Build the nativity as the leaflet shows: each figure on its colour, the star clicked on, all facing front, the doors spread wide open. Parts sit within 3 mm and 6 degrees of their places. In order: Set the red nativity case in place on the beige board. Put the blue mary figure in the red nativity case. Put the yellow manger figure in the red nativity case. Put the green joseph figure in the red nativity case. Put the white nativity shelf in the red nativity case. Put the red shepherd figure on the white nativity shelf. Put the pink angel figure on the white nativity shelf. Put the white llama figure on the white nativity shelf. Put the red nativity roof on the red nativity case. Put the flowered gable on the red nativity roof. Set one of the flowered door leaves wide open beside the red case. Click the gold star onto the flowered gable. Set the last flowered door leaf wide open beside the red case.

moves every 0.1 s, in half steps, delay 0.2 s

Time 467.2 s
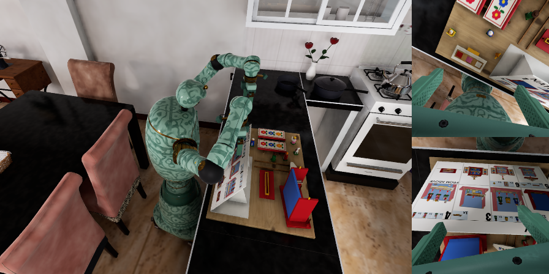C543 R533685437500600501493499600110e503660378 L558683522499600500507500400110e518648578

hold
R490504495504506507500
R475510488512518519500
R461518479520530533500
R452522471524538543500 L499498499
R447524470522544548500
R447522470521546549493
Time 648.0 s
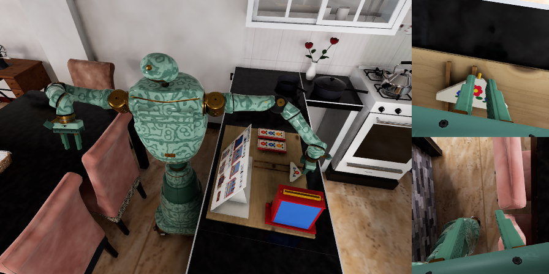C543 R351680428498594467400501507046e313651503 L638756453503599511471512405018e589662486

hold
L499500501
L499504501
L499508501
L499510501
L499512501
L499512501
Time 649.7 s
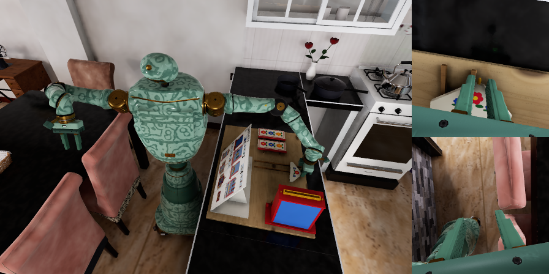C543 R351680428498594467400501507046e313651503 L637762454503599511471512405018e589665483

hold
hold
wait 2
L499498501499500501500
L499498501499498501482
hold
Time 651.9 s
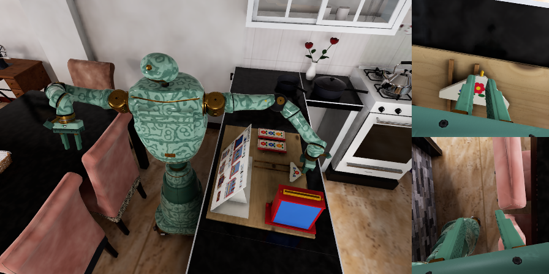C543 R351680428498594467400500507046e313651503 L637755454502599511471511405018e589661488

hold
L500502500
L500506500
L503508500
L504510499
L504510499
L504510499
L504510499
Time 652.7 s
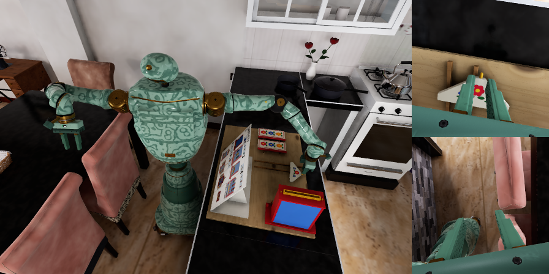C543 R351680428498594467400500507046e313651503 L638757454502599511471511405018e589662486

L504510499
L503510500
L503510500
L500510500
L500510500
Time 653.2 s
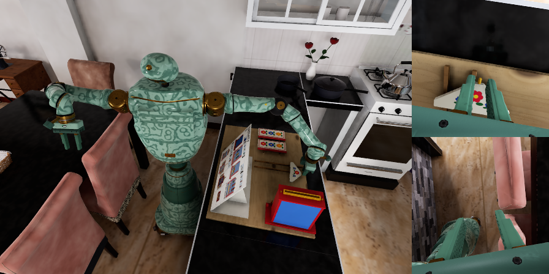C543 R351680428498594467400500507046e313651503 L639760454502599511472511405018e589664483

L501510501
L501510501
L499510501
L499508501500502500500
L500506500
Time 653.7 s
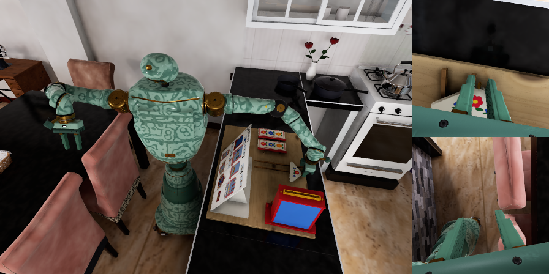C543 R351680428498594467400500507046e313651503 L639763454502599511471511405018e589666481

L501504501
hold
L500502503
L500504500
L500504500
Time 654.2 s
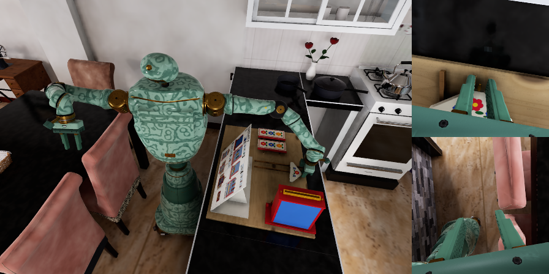C543 R351680428498594467400500507046e313651503 L639764454502599511471511405018e589666480

L500500500
hold
hold
hold
hold
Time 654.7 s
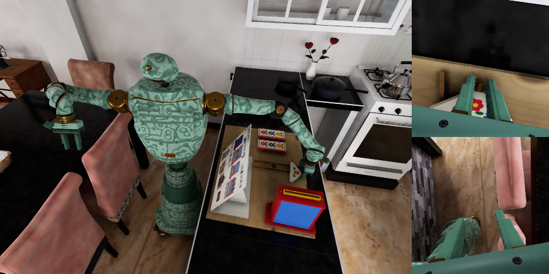C543 R351680428498594467400500507046e313651503 L639764454502599511471511405018e589666480

hold
hold
L499498499501498499482
hold
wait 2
L500498500
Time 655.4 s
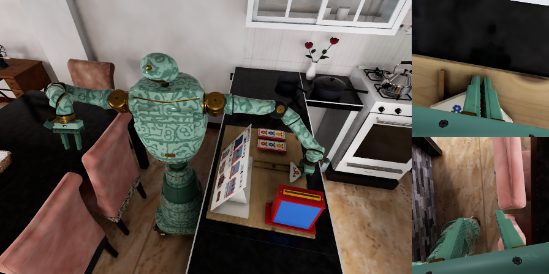C543 R351680428498594467400500507046e313651503 L639764454503599511472512405004e589666480

L501484501
L501472501
L499466501
L497470500
L499480501
hold
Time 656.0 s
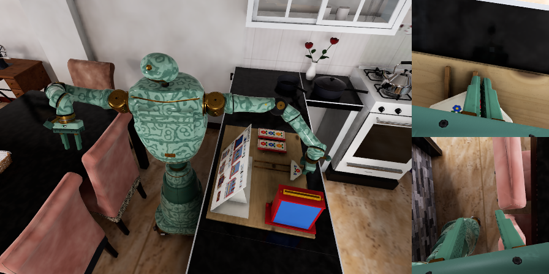C543 R351680428498594467400500507046e313651503 L639758454503599511471512405004e589663484

hold
hold
L493484495496504490500
L486466488492510480500
L479446481487516471500
L473432474483520464500
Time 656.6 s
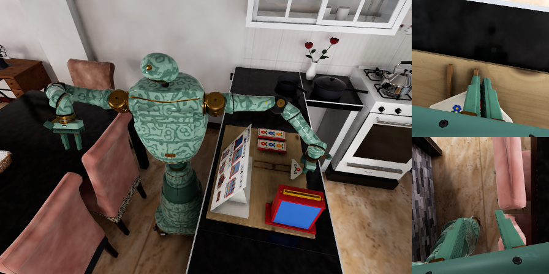C543 R351680428498594467400500507046e313651503 L638755453508599510470512405004e589658490

L467420468477524461500e479442580
L462414459472528458500e474450578
L456412453468532459500e470460577
L451410447465536462500e469478575
L448412441462540465500
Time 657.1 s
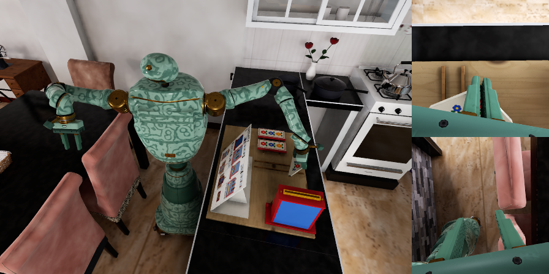C543 R351680428498594467400500507046e313651503 L630735445541590485453507412004e583644510

L446414436460542466500
L445420431461546470500
L445424426463552475500e481550553
L448430420464556479500e489566538
L452434416467558482500e499562517
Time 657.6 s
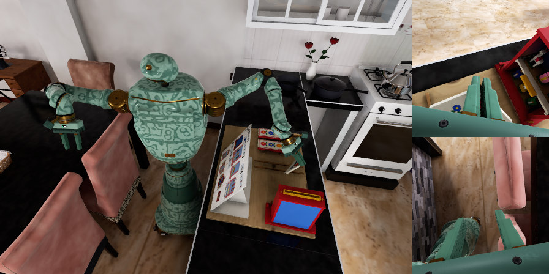C543 R351680428498594467400500507046e313651503 L616713428550563440424498435004e577649527

L458438414471558486500e512528489
L466440414475558488500
L476444418479556489500
L482450424483554491500
L486456432487550495500
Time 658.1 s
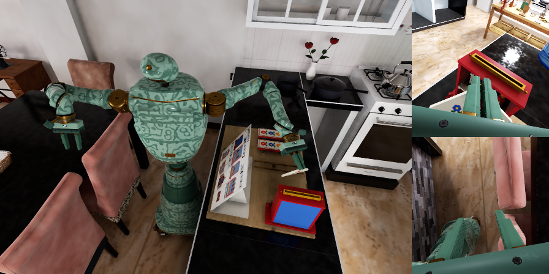C543 R351680428498594467400500507046e313651503 L604696406515537408402498483004e580648520

L490464439490546495500
L491486446496534496500
L492506456497520497500
L494516467499508499500
L495516477
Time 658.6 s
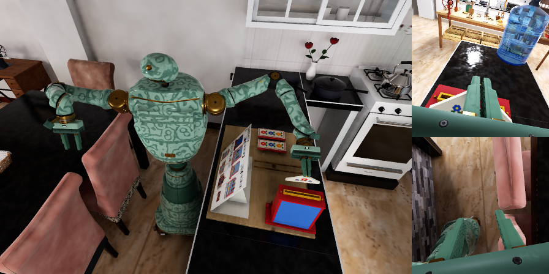C543 R351680428498594467400500507046e313651503 L600688390480530407402503522004e585640500

L498510489500500500500
hold
L500500500
hold
hold
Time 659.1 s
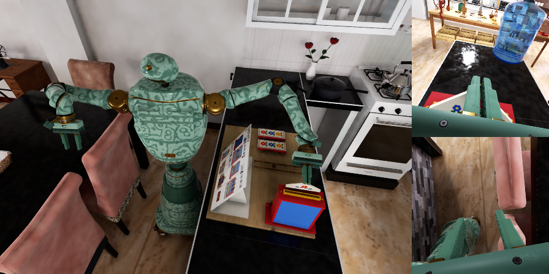C543 R351680428498594467400500507046e313651503 L600691385478530407403503524004e586643497

L500500497500500503500
L502500493
L502500490501498504500
L500498489501498504500
L499498490501498504500
L499500490501498504500
L500500489501498504500
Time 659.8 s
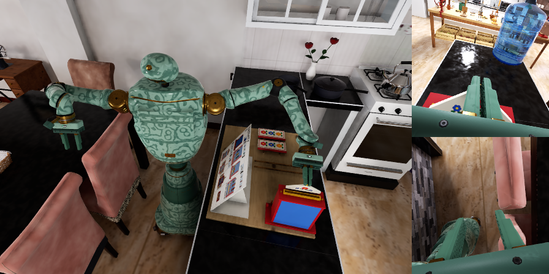C543 R351680428498594467400500507046e313651503 L600691383478530407403500523004e587644495

L502500490501498504500
L500502494
L499504499
L500504500
L500506500
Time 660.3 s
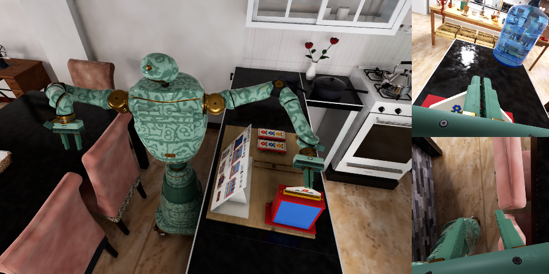C543 R351680428498594467400500507046e313651503 L600692381478530407402496522004e587644493

L500506500
L500506500
L500504500
L499504501
hold
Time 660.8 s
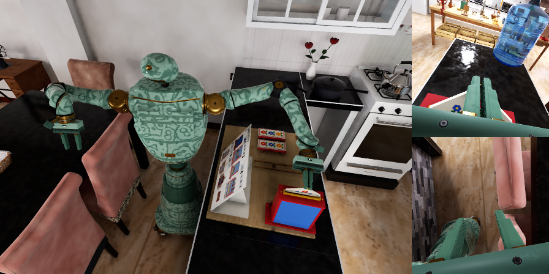C543 R351680428498594467400500507046e313651503 L600693381478530407402497522004e587645493

L500500500
L503498500
hold
hold
hold
